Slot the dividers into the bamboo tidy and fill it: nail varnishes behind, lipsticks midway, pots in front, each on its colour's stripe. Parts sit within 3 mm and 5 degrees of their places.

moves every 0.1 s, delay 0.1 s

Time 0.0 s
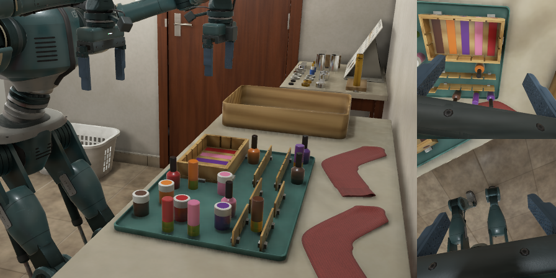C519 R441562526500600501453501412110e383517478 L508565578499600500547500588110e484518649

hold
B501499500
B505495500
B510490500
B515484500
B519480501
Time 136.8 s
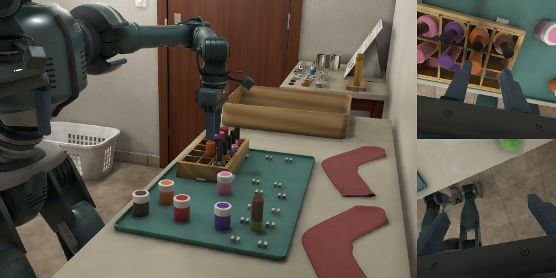C519 R428562425500600501454501411110e363530394 L505598541499600501469500405041e497545612

L516497447
L516499447
L516501448
L516502448
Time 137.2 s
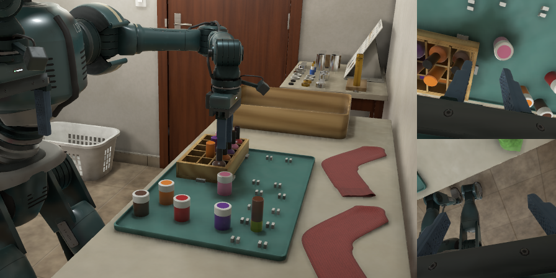C519 R428562425500600501454501411110e363530394 L512597519499600501469501405041e506546590

L517503448
L517504447
L517506448
L516507448
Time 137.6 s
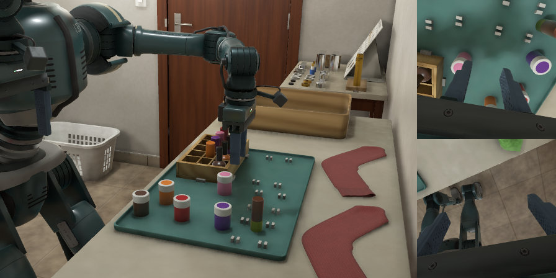C519 R428562425500600501454501411110e363530394 L519599497499600501469501405041e508546568

L516508450500499500500
L515509454
L512509467
L508509481
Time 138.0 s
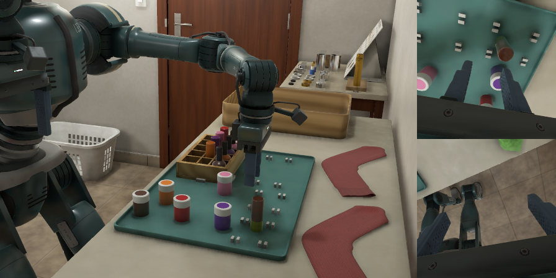C519 R428562424500600501454501411110e363530394 L525602477498600502470501405041e504547547

L504506492
hold
hold
hold
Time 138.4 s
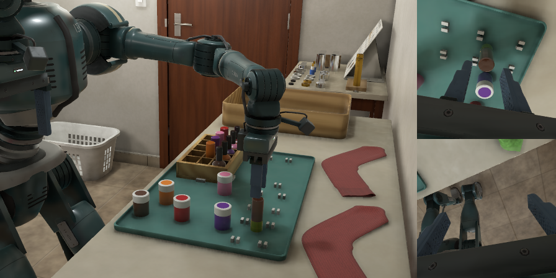C519 R428562425500600501454501411110e363530394 L526604474499600501470501405041e503548544

hold
L501508500
L501515500
L500520500
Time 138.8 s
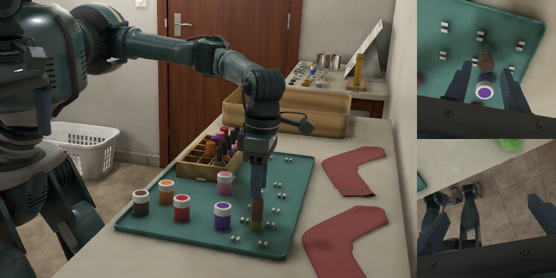C519 R428562425500600501454501411110e363530394 L526606474499600501470501405041e503549544

L500518500500500499477
L500513500
L500507500
hold
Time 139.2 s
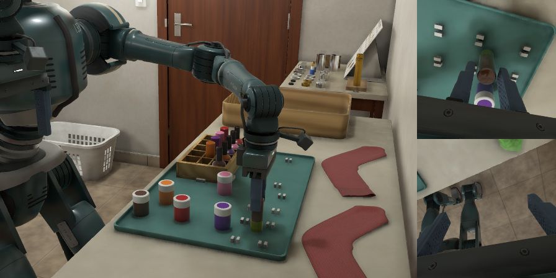C519 R428562425500600501454501411110e363530394 L526612474500600501470501405024e503552544

hold
hold
L500495500
L500488500
L500478500
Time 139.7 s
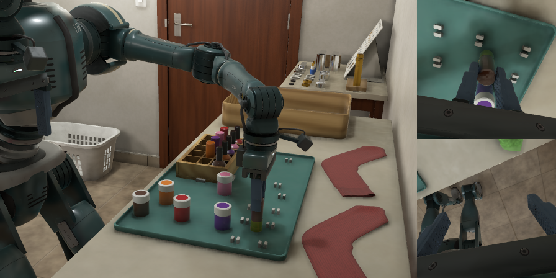C519 R428562425500600501454501411110e363530394 L526611474500600501470501405024e503551544

L499474503
L495477512
L491482524
L486487536
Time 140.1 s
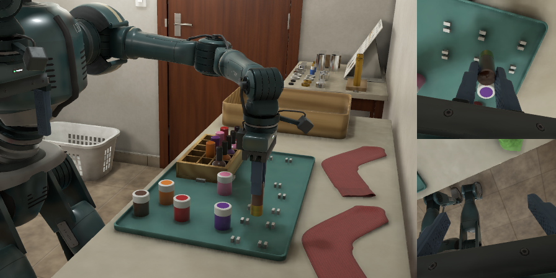C519 R428562424500600501454501411110e363530394 L525602477500600501470501405024e505547551

L482488544
L480491548500501501500e507493551
L480492548e503494552
L480494549
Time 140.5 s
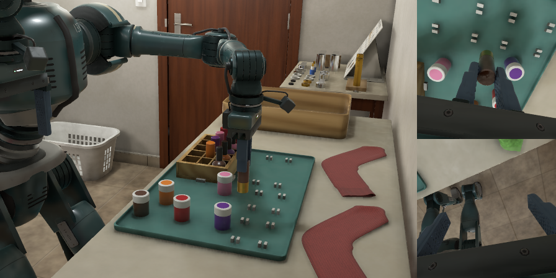C519 R428562425500600501454501411110e363530394 L519598492500600501469501405024e508545566

L480495549
L480497549
L480498549
L480499549
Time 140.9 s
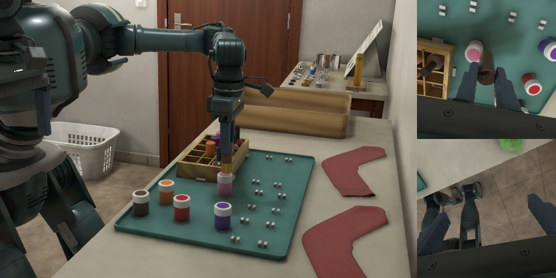C519 R428562425500600501454501411110e363530394 L510595513500600501469501405024e507544587

L480501548
L481505545
L484508540
L489510527
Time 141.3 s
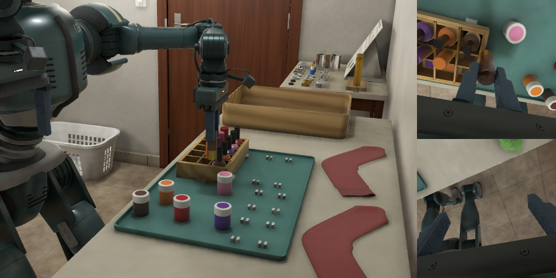C519 R428562425500600501454501411110e363530394 L501596535499600501469500405024e497545611

L494510514
L498507505
hold
hold
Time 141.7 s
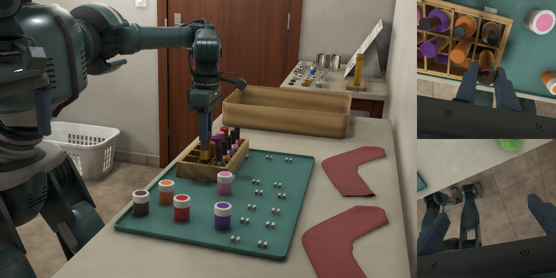C519 R428562425500600501454501411110e363530394 L499599540499600501469501405024e495545615

hold
hold
L500510500
L500520500
L500525500
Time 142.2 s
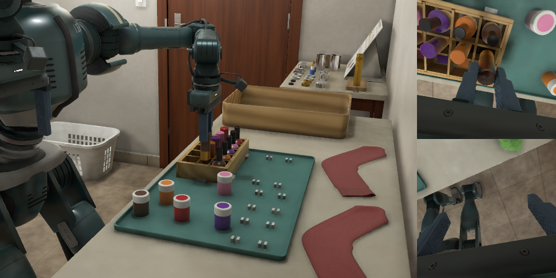C519 R428562425500600501454501411110e363530394 L499601540499600501469501405024e495546615

L501522500500500499500
L501515500
L500508500
hold
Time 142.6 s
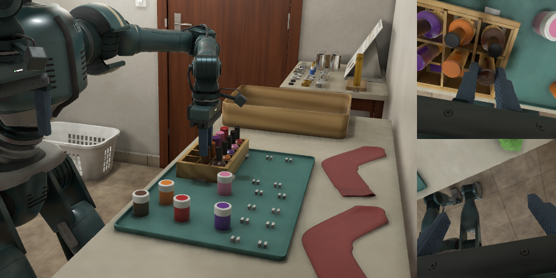C519 R428562425500600501454501411110e363530394 L499610540500600501469501405024e495549615

hold
L500501500500500500510
L500501500500500500508
L500500500
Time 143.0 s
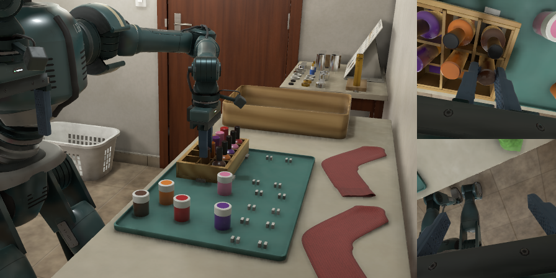C519 R428562425500600501454501411110e363530394 L499610540500600501469501405032e495549614

hold
hold
hold
L500493500
L500485500
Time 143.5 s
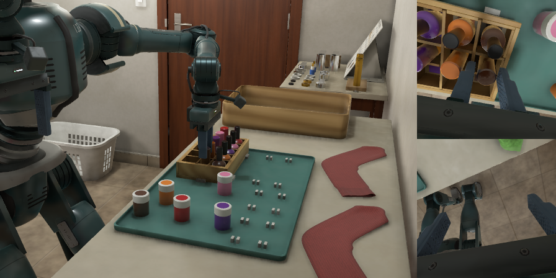C519 R428562425500600501454501411110e363530394 L499609540500600501469501405032e495549614

L499478498e502489498
L498476493500500501521
L495480479
L493487465
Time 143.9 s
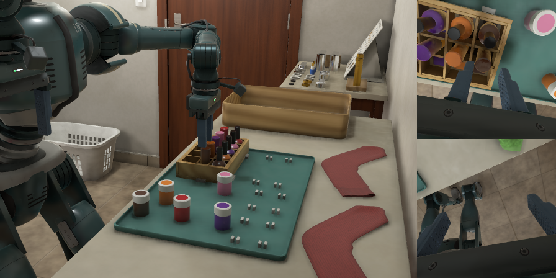C519 R428562425500600501454501411110e363530394 L498600537499600501469501405044e497546611

L490495453
L489501448
L488506446
L488508446
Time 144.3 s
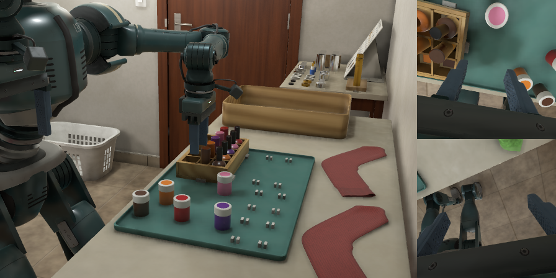C519 R428562425500600501454501411110e363530394 L494599519499600502469501405053e504547595

L488510446e508504445
L489512447
L490513450
L490514455
